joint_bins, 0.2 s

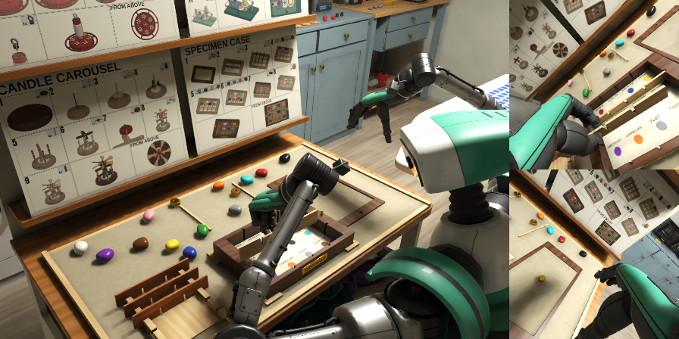R joints 145 73 -83 120 91 -92 47, 497 -255 185, 2 1 -100, 100 1 2, 96, tips 15 -12 123, 21 106 124, 4 106 125, -13 107 122, -28 104 102. L joints 104 65 -46 138 80 -103 60, 445 187 112, 0 4 -100, -100 7 0, 0, tips 15 -40 124, 24 -53 126, 7 -54 125, -11 -43 56, -22 -42 51. Torso joints 80. Base. Camera -51 763 709, 60 -62 -50, -72 -70 1

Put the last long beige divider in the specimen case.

128 128 128 128 128 128 128 255 128 128 128 128 128 128 128 128 128 128 128 128 128 128 128 143 107 104 127 120 126 148 0 128 128 128 128 128 128 128 128 128 128 128 128 128 128 128 128 128 128 128
